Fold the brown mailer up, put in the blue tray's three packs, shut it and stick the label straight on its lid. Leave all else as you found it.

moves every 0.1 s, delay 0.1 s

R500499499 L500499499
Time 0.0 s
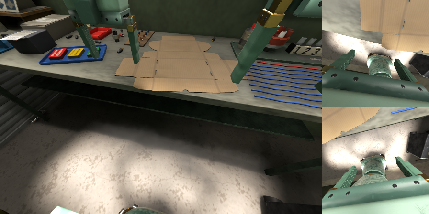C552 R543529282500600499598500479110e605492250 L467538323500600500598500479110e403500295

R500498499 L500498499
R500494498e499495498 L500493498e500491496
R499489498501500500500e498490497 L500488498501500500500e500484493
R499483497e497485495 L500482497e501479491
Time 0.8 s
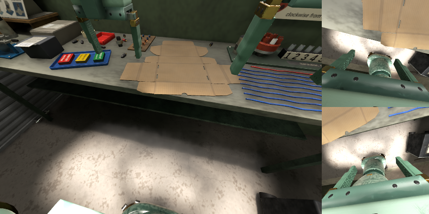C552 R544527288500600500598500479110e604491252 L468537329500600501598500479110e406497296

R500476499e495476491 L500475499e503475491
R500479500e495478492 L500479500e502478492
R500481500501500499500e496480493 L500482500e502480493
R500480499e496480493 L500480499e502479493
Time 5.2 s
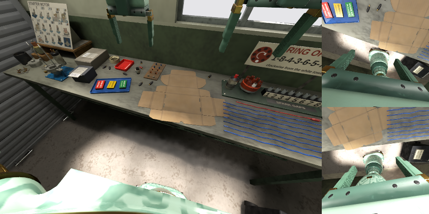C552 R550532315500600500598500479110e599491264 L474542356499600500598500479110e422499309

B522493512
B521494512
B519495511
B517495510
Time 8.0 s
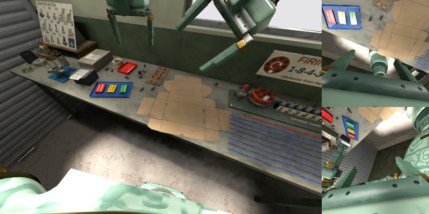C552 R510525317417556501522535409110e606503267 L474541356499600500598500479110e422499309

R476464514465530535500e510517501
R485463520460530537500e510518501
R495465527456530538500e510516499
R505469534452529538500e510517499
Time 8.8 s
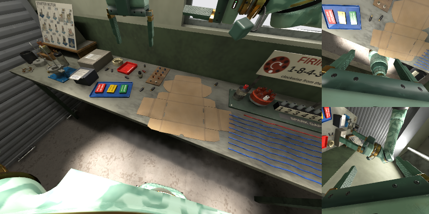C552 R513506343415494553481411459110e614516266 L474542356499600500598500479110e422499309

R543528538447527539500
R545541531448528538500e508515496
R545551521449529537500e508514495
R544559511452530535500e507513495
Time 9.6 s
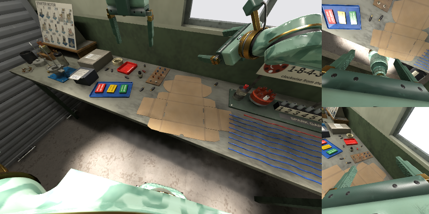C552 R548550353471547584580465548110e620529262 L474541356500600500598500479110e422499308

R528557466465529516500e504510496
R525551462469527512500e503508496
R522544461472525508500e503508497
R519537461475523506500e502509498
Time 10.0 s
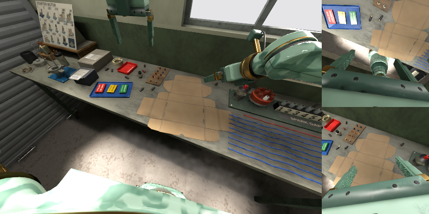C552 R559572338489578562598498519110e622533260 L474541356499600500598500479110e422499309

R516530462478520504500e502507497
R515524464480518502500e502505497
R513519468483515500500e502504498
R510516472486512499500e502504498
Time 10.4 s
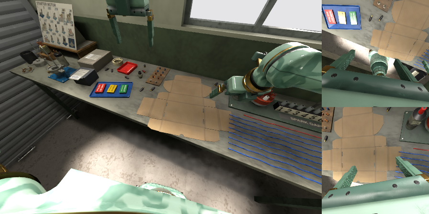C552 R566583323500592539600504492110e623536259 L474541356500600500598500479110e422499309

R508511477489510499500e501503498
R507507482492508499500e501502498
R505505486494505499500e501502499
R503503492496503499500e501501500
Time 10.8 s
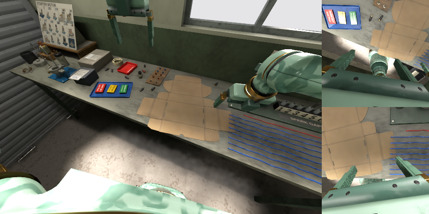C552 R569587315505596527598501480110e624537258 L474542356499600500598500479110e422499309

R501501497
hold
hold
hold
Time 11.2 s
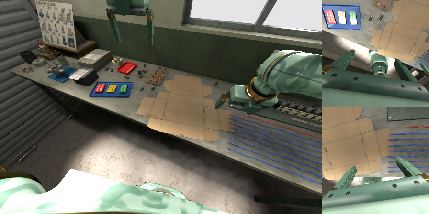C552 R569587314506597525598500479110e624537258 L474541356500600500598500479110e422499309

L504518490503500499494
L509536481506500499488
L510543477507500498500
L510541477506500498494
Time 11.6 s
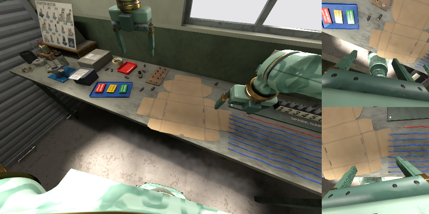C552 R569587314506597525598500479110e624537258 L477553350501600507598501480098e415504309

L511541477506500498500
L511542477507501498494
L510542477507501498500
L510542477506500498494
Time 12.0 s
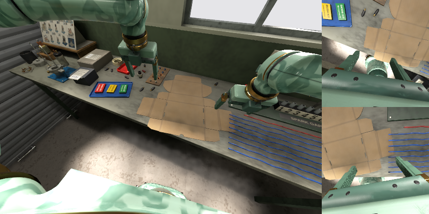C552 R569587314506597525598500479110e624537258 L482572340503598517598500479086e411510311

L510542477506500498500
L510539479506500498500
L506523486504500499500
L502507494
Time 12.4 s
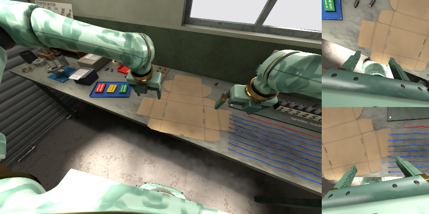C552 R569587314506597525598500479110e624537258 L486587332505597525598500479080e413516313

L500500499
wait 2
L500499500
hold
L500499500
hold
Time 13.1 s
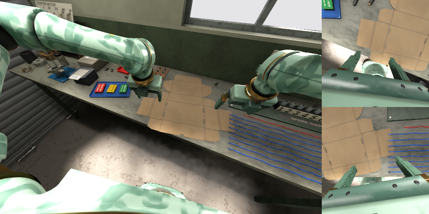C552 R569587314506597525598500479110e624537258 L486587332505597525598500479080e413516313

L500499500
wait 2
R490513509497500501497 L505512517500500499497
R481526518495501501494 L510524533500500498494
R477533524494500501500 L511532541499500497500
R477532524494500501500 L511531541
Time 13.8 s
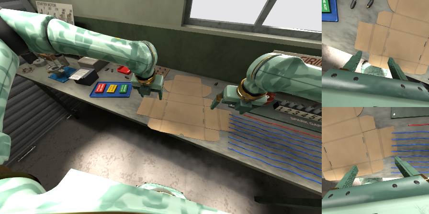C552 R564594319505598520598500478104e618541266 L489594341507597524598498479074e417524316

R477532522495500501500 L512530539500500497500
R478531522495500502495 L512529540500500497495
R477532522495500502500 L511530541500501497500
R477532523495500501497 L512530541501501497497
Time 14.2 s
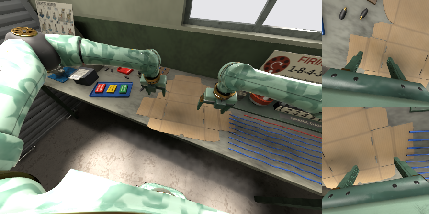C552 R554608329502599511598500478099e606549277 L494607359510597523598495479069e425535320

R477532522495501501500 L512531540501500497500
R479530521495501501500 L511530537501500497500
R487528513497500501500 L507527523
R495524504 L502524508
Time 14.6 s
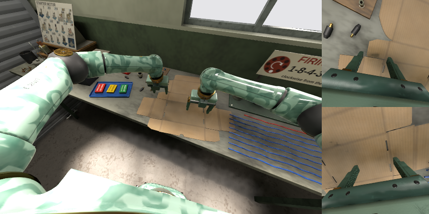C552 R545622338501600503597500478096e592557284 L498620375514596523597492478066e436547320

R500518499 L501518500
R500512499 L500512499
L500506500
R500508500
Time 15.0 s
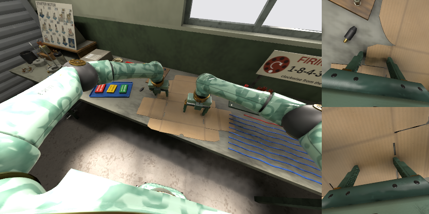C552 R545627340500600503598501478096e591560285 L498627376514596524597491478066e437551321

hold
hold
R500509500 L502501500499499499497
R500510500 L504501500499499499496
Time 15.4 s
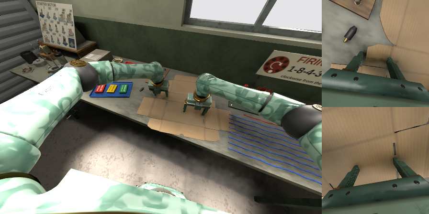C552 R545627339500600503598501478096e591560285 L498627376514596524597492479063e437551321

L504500500
L504500500500500500497
hold
L502499500500500500497
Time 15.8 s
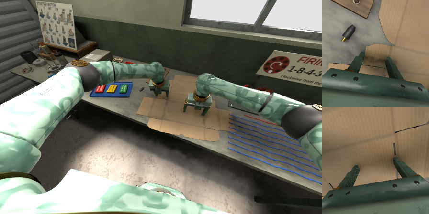C552 R545627339500600503598501478096e591560285 L499627376513596524597492479059e438551321

L502497500
R500510500 L503494500499500499497
L504490500
L506488499e501490501
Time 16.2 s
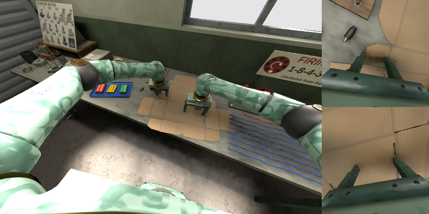C552 R545627339500600503598501478096e591560285 L499624376513596523598492479055e438550321

L508486499500500498500
L509486498500500497500
L510486498499501496500
L511487498498501495500
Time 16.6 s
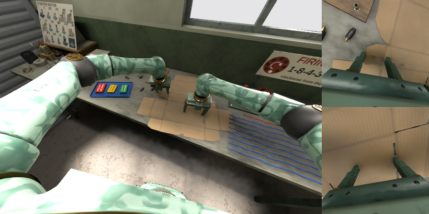C552 R545627340500600503598501478096e591560285 L501618375515596524597490479055e437546321

L511488498498500494500
L510491499498500493500
L499500501498500492500
L489510503498500491511
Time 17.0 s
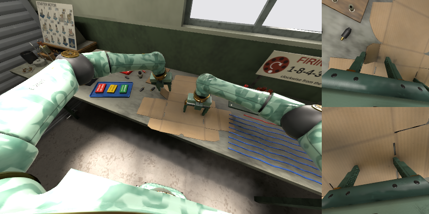C552 R545627340500600503598501478096e591560285 L503614375523595522596481479054e434545321

L485522504498500490500
L488527504498500490500
L493520503
hold
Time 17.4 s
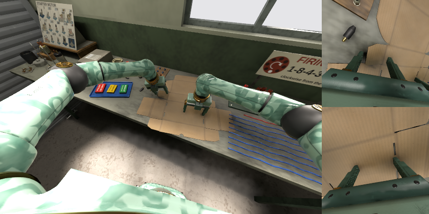C552 R545627339500600503598501478096e591560285 L498624376534592519593469480066e428553319

hold
hold
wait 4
L500501502
L500502502
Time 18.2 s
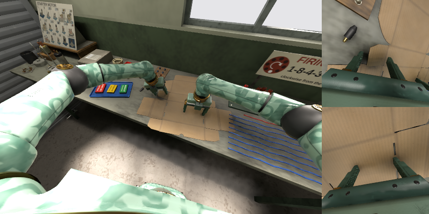C552 R545627340500600503598501478096e591560285 L498624376534592519593470480066e428553319

hold
hold
hold
L505499500
L509497499
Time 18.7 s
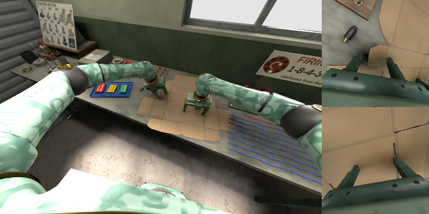C552 R545627340500600503598501478096e591560285 L498624376534592519593470480066e428553319

L507493500
L503490500500500499492
L502488500
L505489500499500500490
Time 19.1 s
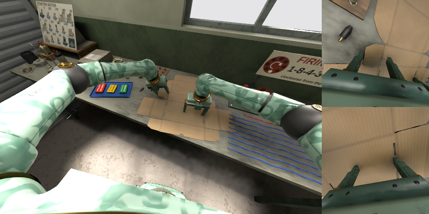C552 R545627340500600503598501478096e591560285 L501620376535592519593469480058e428551320

L507490500
L511491499500500500492
L514492498
L518495497500500499494e512494502
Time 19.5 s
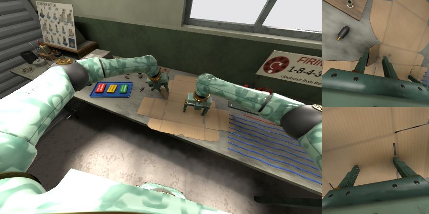C552 R545627340500600503598501478096e591560285 L504616375534592519593469480040e431549321

L521496496
L522496496499500498500
L522499496499500496500
L522503496498500494500
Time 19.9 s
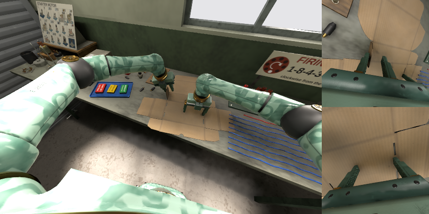C552 R545628340500600503598501478096e591560285 L513614373536591519592467480034e437548321

L520507497498500492500
L517510498498500491500
L513512498498500491500
L510513499499500493500
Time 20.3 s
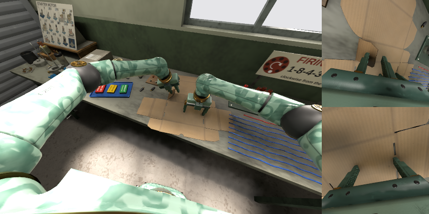C552 R545628340500600503598501478096e591560285 L521617371547587516588456481034e439554320

L507511499499500495500
L504508500
L499500501501500504500
L494491502502500511500
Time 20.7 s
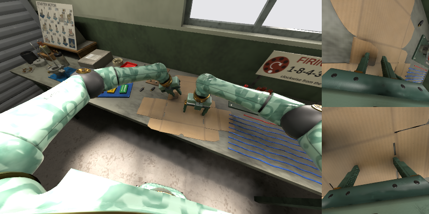C552 R545628340500600503598501478096e591560285 L523620371551585515586451482034e440556320

L487487504503500516500
L482488506504500519500
L479494511503501521500
L479499515501501521500
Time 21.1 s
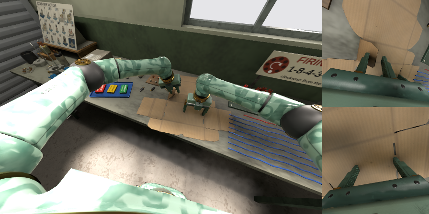C552 R545628340500600503598501478096e591560285 L517615372530593520594474480034e445548321

L482502515500500519500
L486501513500500516478
L491501508
L497500503500500503500
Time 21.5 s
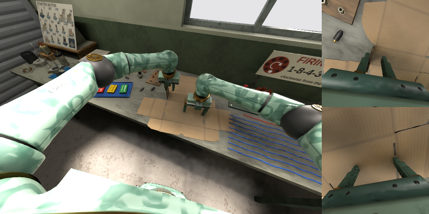C552 R545628340500600503598501478096e591560285 L510615378506598520598499479012e455546320

hold
hold
hold
L500501501500500500497
hold
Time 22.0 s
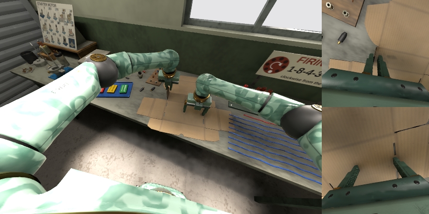C552 R545628340500600503598501478096e591560285 L510615378505598520598500479012e455546320

L500501501500500500497
hold
L500501501500500500497
hold
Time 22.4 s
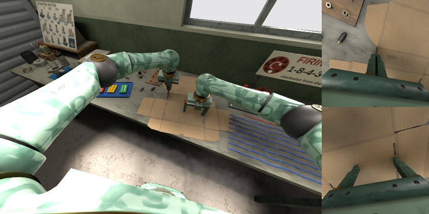C552 R545628340500600503598501478096e591560285 L510615378505598520598500479002e455546320

hold
L499501501500500500508
hold
L499501500
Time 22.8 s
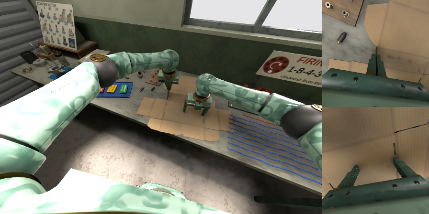C552 R545628340500600503598501478096e591560285 L510615378505598521598499479002e454546320

hold
L499500500
L499499498500500501500
L499497495e494492501
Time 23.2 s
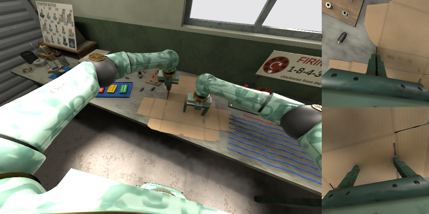C552 R545628340500600503598501478096e591560285 L510615378505598521598499479002e453546320

L498494491501500500500
L496492486502500500500
L495492481502500500508
L495493477503501500500
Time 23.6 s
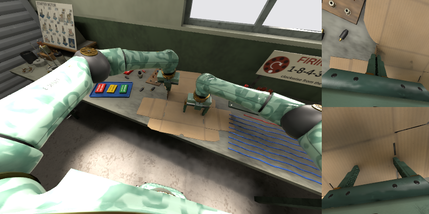C552 R545627339500600503598501479096e591560284 L508612372506597525598500479003e446541321

L495496475506501499500
L494500474512500498500
L494505475518500496500
L494509476524500495500
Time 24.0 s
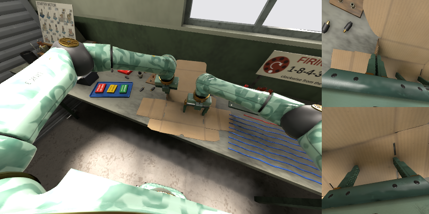C552 R544627339500600503598501479096e591560285 L506611363508591540598500480003e436536322

L495512478526500495500
L496514481526500495500
L497515485524500495500
L498515488522500495500e500541496
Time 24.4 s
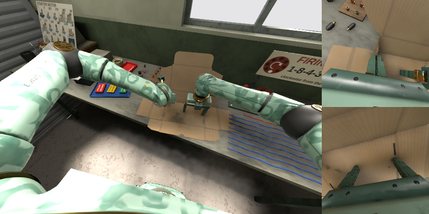C552 R544627339500600503598501479096e591560285 L505614355515569571598500479003e433544321

L499514491516500496500e497541494
L499512494508500498500e496530494
L499509496e496518496
Le496512497
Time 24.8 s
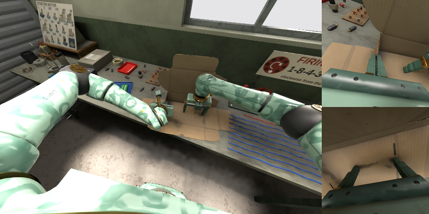C552 R545628340500600503598501479096e591560285 L504618351519552583598500478003e432556319

L500501502496499501500
L501494507491500502500
L503488514483500504500
L504486519474500506500
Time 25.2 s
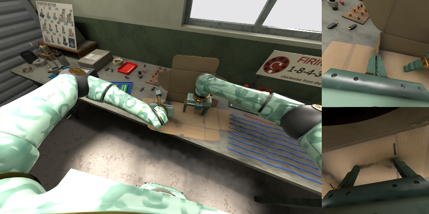C552 R544627340500600503598501479096e591560285 L504617352517560578598500478003e430551320

L504487522468500508500
L505489524466500508500
L506491522471500506500
L505494517480500504500
